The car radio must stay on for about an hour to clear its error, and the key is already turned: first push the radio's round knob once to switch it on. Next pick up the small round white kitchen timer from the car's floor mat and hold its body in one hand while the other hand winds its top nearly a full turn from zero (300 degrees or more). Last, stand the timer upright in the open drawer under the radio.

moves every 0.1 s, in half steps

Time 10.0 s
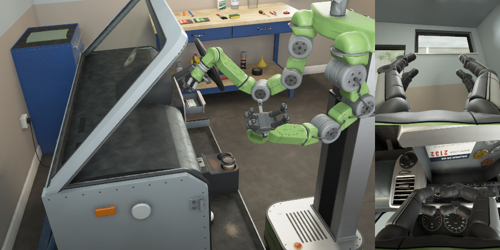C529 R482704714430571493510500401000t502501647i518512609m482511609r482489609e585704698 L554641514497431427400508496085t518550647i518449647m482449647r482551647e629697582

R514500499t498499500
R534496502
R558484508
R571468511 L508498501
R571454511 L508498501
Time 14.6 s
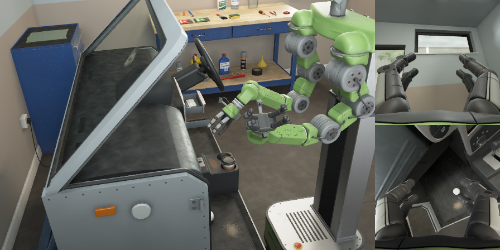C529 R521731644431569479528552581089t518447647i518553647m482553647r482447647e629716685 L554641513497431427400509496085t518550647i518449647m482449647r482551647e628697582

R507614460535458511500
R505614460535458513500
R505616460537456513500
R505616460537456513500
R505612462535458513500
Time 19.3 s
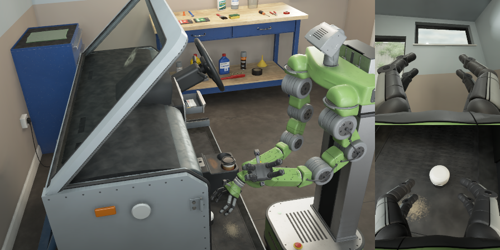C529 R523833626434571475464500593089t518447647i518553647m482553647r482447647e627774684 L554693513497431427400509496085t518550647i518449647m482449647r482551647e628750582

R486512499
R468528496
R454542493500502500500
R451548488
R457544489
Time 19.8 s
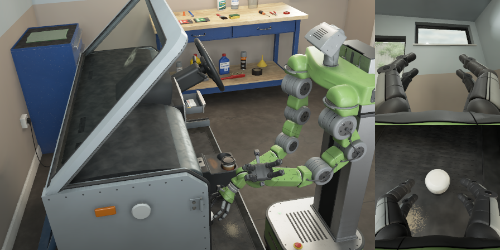C529 R514841624434571475465500594089t518447647i518553647m482553647r482447647e618774678 L554693513497432427400509496085t518550647i518449647m482449647r482551647e628750582

R469536492t500503500i500499500m500498500r500502500
R478526492t500505500i500493500m500493500r500508500 L504498502
R486518493i500490500m500490500r500510500
R492510497i500496500m500496500r500504500
Ri500496500m500496500r500504500
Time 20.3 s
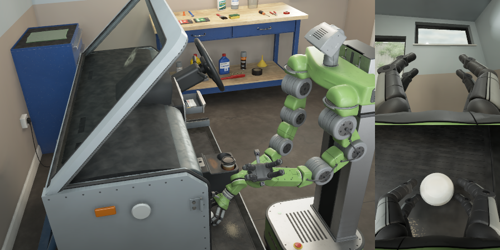C529 R508848622434571475465500594077t518452647i518545647m482545647r482455647e610774674 L554693513497431427400509496085t518550647i518449647m482449647r482551647e628750582

Rt500501500
Rt500503500i500496500m500495500r500505500
Rt500504500i500496500m500495500r500505500
Rt500504500i500495500m500495500r500505500
Rt500504500i500495500m500495500r500505500
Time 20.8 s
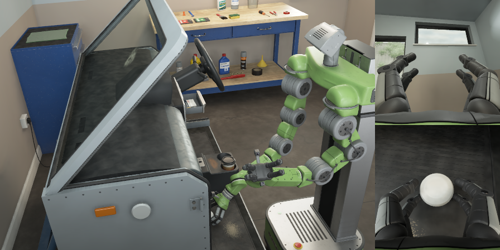C529 R507848622434571475465500594070t518455647i518542647m482541647r482460647e610774674 L554693513497431427400509496085t518550647i518449647m482449647r482551647e628750582

Rt500504500i500495500m500495500r500505500
Rt500505500i500495500m500495500r500505500
Rt500505500i500495500m500495500r500501500
Rt500505500i500495500m500500499
Rt500505500i500494500
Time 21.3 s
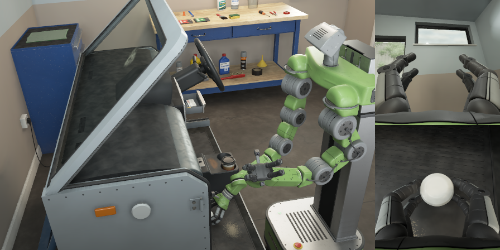C529 R507848622434571475465500594055t518463647i518534647m482536647r482463647e610774674 L554693513497431427400509496085t518550647i518449647m482449647r482551647e628750582

Rt500505500i500499500
Rt500502499i500497499m500498500r500502499
Rt500511497i500482495m500483497r500518496
Rt500522493i500467488m500468491r500532490
Rt500529490i500459483m500460485r500541485
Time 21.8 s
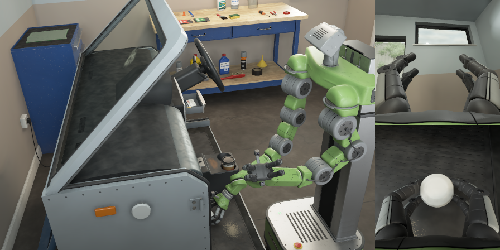C529 R507848622434571475465500594048t518467646i518531646m482533646r482465646e610774674 L554693513497431427400509496085t518550647i518449647m482449647r482551647e628750582

hold
Rt500527491i500461484
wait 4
R500500502
R498500502
hold
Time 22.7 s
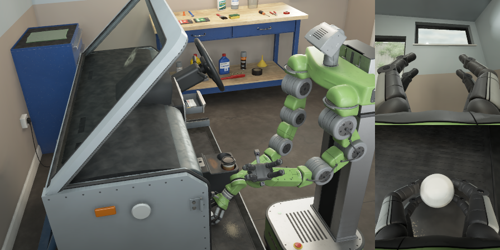C529 R507848622434571475465500594047t519468646i518531646m482533646r482466646e610774674 L554693513497431427400509496085t518550647i518449647m482449647r482551647e628750582

hold
hold
R508480503
R516458505
R520428505
R526412506
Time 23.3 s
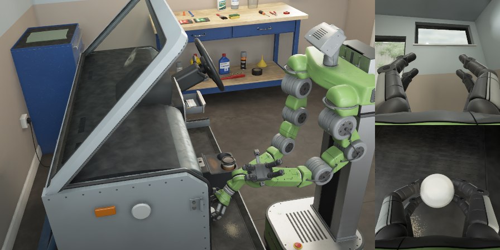C529 R510840623434571475465500594047t519468646i518531646m482533646r482466646e615774677 L554693513497431427400509496085t518550647i518449647m482449647r482551647e628750582

R528394496498498498500
R529382486496496496500
R530378478494496494500
R530378472493494491500
R530378468493492491500
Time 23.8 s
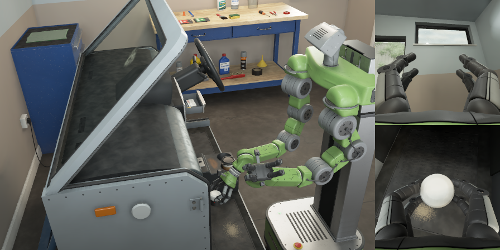C529 R519810619438573470462506592047t519468646i518531646m482533646r482466646e621771680 L554693513497431427400509496085t518550647i518449647m482449647r482551647e628750582

R530378468493492491500
R529380466493494489500
R529378464491494489500
R529378464491492489500
R529378464493492489500
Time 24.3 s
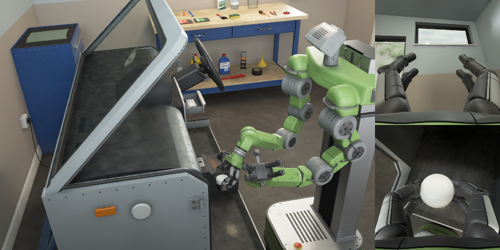C529 R527778610448576461457516589047t519468646i518531646m482533646r482466646e615765675 L554693513497431427400509496085t518550647i518449647m482449647r482551647e628750582

R529378464493492491500
R529378464491492491500
R531378462491492489500
R529382464493492489500
R526396470493494491500
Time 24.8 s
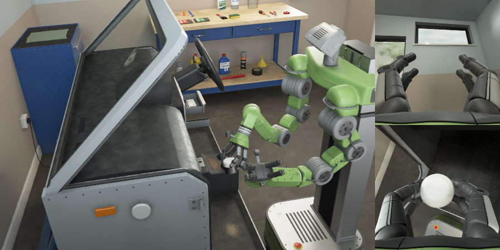C529 R535747600458577452453526584047t519468646i518531646m482533646r482466646e604753665 L554693513497431427400509496085t518550647i518449647m482449647r482551647e628750582

R522416476492494493500t500526492
R515438483494496494500
R511456491
R506476496
R504490500498498500500
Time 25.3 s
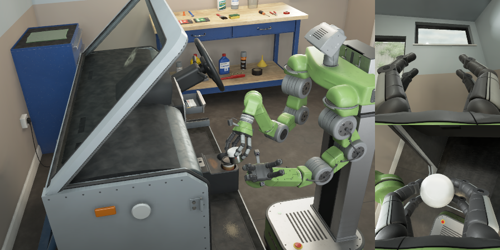C529 R539732595462577448452531582047t519468646i518531646m482533646r482466646e599743659 L554693513497431427400509496085t518550647i518449647m482449647r482551647e628750582

R502498500
hold
hold
R502492502 L502492502
R502480502e504478502 L502480502e500482500
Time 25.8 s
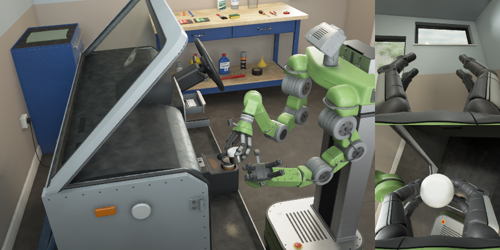C529 R539732595463577448451532581047t519468646i518531646m482533646r482466646e599743659 L554693513497431427400509496085t518550647i518449647m482449647r482551647e628750582

R502468502e504464502 L502468502e500466500
R502458502i501461485m501461484r501539485e502458502 L504458502e500456500
R502450502e500452500 L502452502e500454500
R502442502e496446498 L502442500e498450500
R502442502e496446496 L502442500e498450500
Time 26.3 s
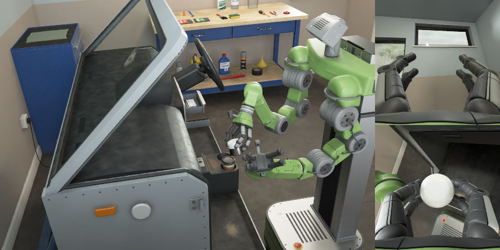C529 R539720595463577448451532581047t519468646i518531646m482533646r482466646e599731660 L554681513497431427400509496085t518550647i518449647m482449647r482551647e628738582

R502446502e498450498 L502448502e500454500
R502452502e500454498 L502454502e500456500
R502456502e500456500 L502456502e500456500
R502454502e500456500 L502454502e500456500
R502454502e500456500 L502454502e500456500
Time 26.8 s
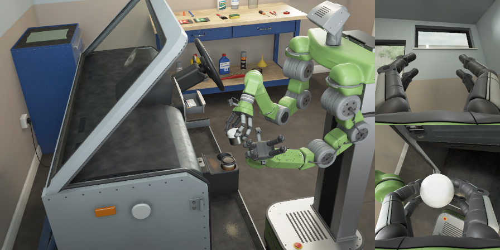C529 R539708595463577448451532581047t519468646i518531646m482533646r482466646e599718660 L554669513497431427400509496085t518550647i518449647m482449647r482551647e628726582

R502454502e500456498 L502454502e500456500
R502456502e500456498 L502456502e500456500
R502456502e500456500 L502456502e500456500
R502454502e500456498 L502454502e500456500
R502456502e500458498 L502456502e500458500
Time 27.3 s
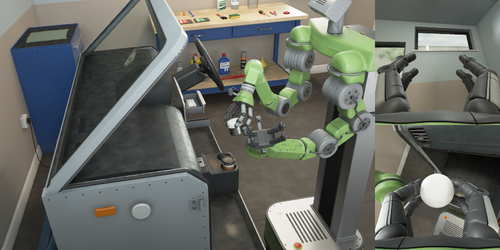C529 R539694595463577448451532581047t519468646i518531646m482533646r482466646e599706660 L554656513497431427400509496085t518550647i518449647m482449647r482551647e628713582

R502464502e502464500 L502466502e502462500
R504478502e504476502 L502478502e502472500
hold
hold
Rt499525493i501461485m501461484r501539486
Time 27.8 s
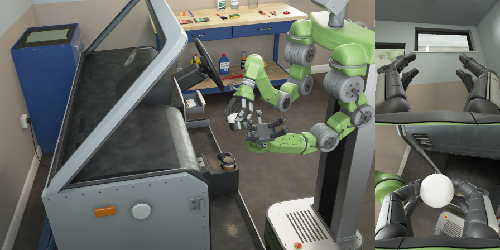C529 R539690595463577448451532581047t519468646i518531646m482533646r482466646e599701660 L554651513497432427400509496085t518550647i518449647m482449647r482551647e628708582

Ri501461485m501461484r501539486
R502496502i501461485m501461484r501539485
Rt500526492i501462485m501461484r501540485 L504502502498502502500
Ri501462485m501461484r501539485 L510530507489508509500
Ri501462485m501461484r501539485 L511562513479516519500
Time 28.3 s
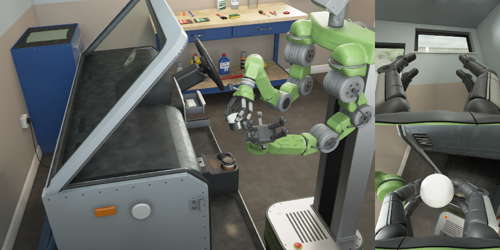C529 R539690595463577448451532581047t518468646i518531646m482533646r482466646e599701660 L554652513497430428400507498085t518550647i518449647m482449647r482551647e629709582

Ri501462485m501461484r501539485 L506590527468530524500
Ri501462485m501461484r501540485 L499608540460544525500
Ri501462485m501461483r501540485 L490612551460558521500
Ri501462485m501461483r501539485 L486604559465566518500
Ri501462485m501461484r501540485 L483598567471572512500
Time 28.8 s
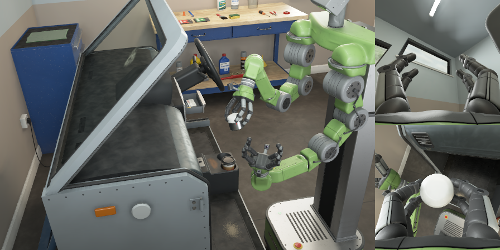C529 R539690595463577448451532581047t519468646i518531646m482533646r482466646e599701660 L553679524490411455407492537085t518550647i518449647m482449647r482551647e630721581

Ri501462485m501461484r501540485 L483590571477576508500
Ri501462485m501461484r501540485 L483584573482576505500e486512495
Ri501462485m501461484r501540485 L485576573486578501500e484510495
Ri501462485m501461484r501540485 L489570575490578499500
Ri501462485m501461484r501540485 L490564578494578498500
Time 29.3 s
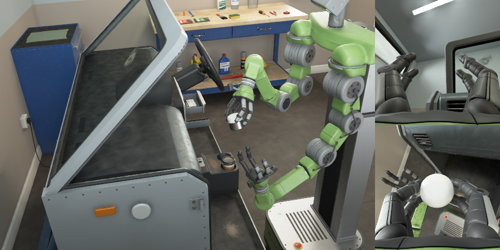C529 R539690595463577448451532581047t519468646i518531646m482533646r482466646e599701660 L548704546472405487462499592085t518550647i518449647m482449647r482551647e627725580

Ri501462485m501461483r501540485 L492556578498580496500
Ri501462485m501461483r501540485 L494550580500580496500
Ri501462485m501461483r501540485 L496542580502578496500
R502500502i501462485m501461483r501540485 L498536582504578494500
R506516498i501462485m501461483r501540485 L502528582506580494500
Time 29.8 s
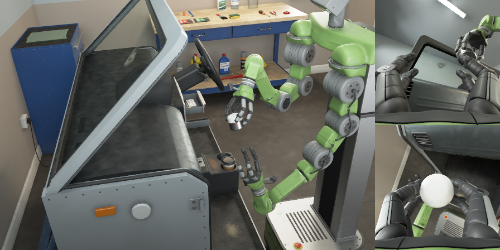C529 R539690595463577448451532581047t519468646i518531646m482533646r482466646e599701660 L546718568466406508535496594085t518550647i518449647m482449647r482551647e624728580

R512534495i501462485m501461483r501540485 L504522583506578496500
R517550491i501462485m501461483r501540485 L505512573506566498500
R519560487i501462485m501461483r501540485 L506504561506554498500
R519566487i502462485m501461483r502540485 L505500544504540500500
R519564487i502462485m501461483r502540485 L504500532502526500500
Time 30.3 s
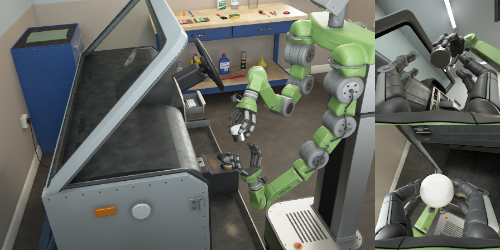C529 R542702592463577448451532581047t519468646i518531646m482533646r482466646e605710663 L547722585472406519578489561085t518550647i518449647m482449647r482551647e621729583

R517554489i502462485m501461483r502540485 L501498518500514500500
R515540491i502462485m501461483r502540485 L502498506t500497500i500503500m500503500r500497500
R510528495i502462485m502461483r502540485 Lt500495500i500505500m500505500r500495500
R508520497i502462485m502461483r502540485 Li500505500m500505500r500495500
R506510500i502462485m502461483r502540485 Lt500497500i500505500m500505500r500495500
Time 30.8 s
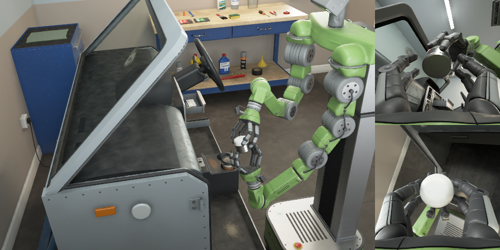C529 R546715590463577448451532581047t519468646i518531646m482533646r482466646e610716666 L547722588474406521583489554077t518546647i518453647m482453647r482547647e620729583

Ri502462485m502461483r502540485 Li500505500m500505500r500495500
Ri502462485m502461483r502540485 Lt500499500i500505500m500505500r500495500
Ri502462485m502461483r502540485 Lt500497500i500505500m500505500r500495500
Ri502462485m502461483r502540485 Lt500495500i500505500m500505500r500495500
Ri502462485m502461483r502540485 Lt500495500i500505500m500505500r500495500
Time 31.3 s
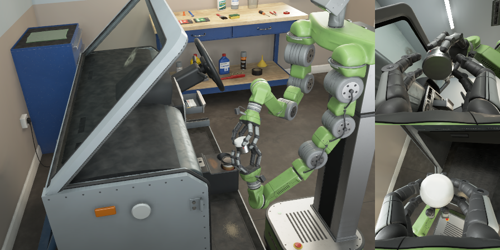C529 R546716590463577448451532581047t519468646i518531646m482533646r482466646e610716666 L547722588474406521583489554066t518542647i518460647m482460647r482540647e620729583

Ri502462485m502461483r502540485 Lt500495500i500505500m500505500r500495500
Ri502462485m502461483r502540485 Lt500495500i500505500m500505500r500495500
Ri502462485m502461483r502540485 Lt500495500i500505500m500505500r500495500
Ri502462485m502461483r502540485 Lt500495500i500505500m500505500r500495500
Ri502462485m502461483r502540485 Lt500495500i500505500m500505500r500495500
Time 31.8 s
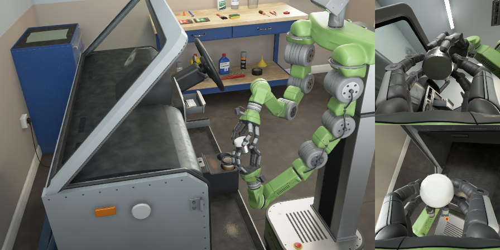C529 R546716590463577448451532581047t519468646i518531646m482533646r482466646e610716666 L547722588474406521583489554051t518534647i518467647m482467647r482533647e620729583

Ri502462485m502461483r502540485 Lt500495500i500505500m500500499r500501500
Ri502462485m502461483r502540485 Lt500496499i500507499m500507499r500493499
Ri502462485m502461483r502540485 Lt500485496i500522494m500523494r500477494
Ri502462485m502461483r502540485 Lt500475492i500535486m500536487r500463486
Ri502462486m502461483r502540485 Lt500472490i500539483m500540483r500460483
Ri502462486m502461483r502540485 Lm500539484
Ri502462486m502461483r502540485 Lt499474491
Ri502462485m502461483r502540485
Ri502462485m502461483r502540485
Ri502462485m502461483r502540485
Ri502462485m502461483r502540485
R502496500i502462485m502461483r502540485
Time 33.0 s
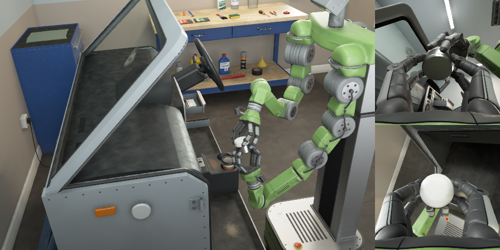C529 R546716590463577448451532581047t519468646i518531646m482533646r482466646e610716666 L547722588474406521583489554044t519530646i518471646m482470646r482531646e620729583

Ri502462485m502461483r502540485 L502500502
Ri502462485m502461483r502540485
Ri502462485m502461483r502540485
Ri502462485m502461483r502539485
Ri502462485m502461483r502539485
Rt500513497i501480495m501479494r501521495
R502496502500500500500t500501500i500499500m500499500r500501500
Rt500499500i500501500m500501500r500499500
